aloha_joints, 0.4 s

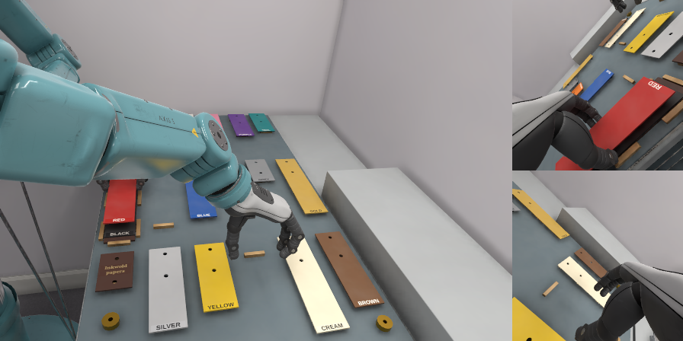R joints 85 41 -112 90 40 -46 78, 560 -228 104, 0 0 -100, 100 0 0, 64, tips 15 7 125, 21 87 126, 4 87 125. L joints 31 25 -79 118 -6 -94 78, 333 60 50, 0 5 -100, -100 0 0, 52, tips 16 -14 125, 21 -81 126, 4 -82 127. Torso joints 385. Base. Camera 413 -629 512, 26 81 -52, 97 -24 10
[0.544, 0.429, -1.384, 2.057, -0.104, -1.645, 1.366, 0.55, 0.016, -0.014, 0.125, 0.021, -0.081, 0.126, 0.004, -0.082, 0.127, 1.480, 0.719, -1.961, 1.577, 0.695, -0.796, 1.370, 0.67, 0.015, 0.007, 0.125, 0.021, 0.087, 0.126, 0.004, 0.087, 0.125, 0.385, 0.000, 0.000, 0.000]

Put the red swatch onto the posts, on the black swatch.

[0.538, 0.430, -1.386, 2.046, -0.110, -1.633, 1.368, 0.39, 0.016, -0.020, 0.125, 0.021, -0.077, 0.126, 0.004, -0.080, 0.126, 1.480, 0.719, -1.960, 1.578, 0.695, -0.796, 1.370, 0.67, 0.015, 0.007, 0.125, 0.021, 0.087, 0.126, 0.004, 0.086, 0.125, 0.385, 0.000, 0.000, 0.000]
